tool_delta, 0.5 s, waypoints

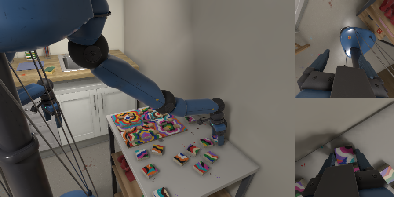R 419 702 819, 26 97 3, 11 0 -99, 66. L -491 665 868, 0 100 0, 83 0 -56, 94. Base. Camera 1571, 2 49 87, 100 -5 0

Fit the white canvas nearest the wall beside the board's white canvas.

R501501499500500500477 L500500501 B500500500
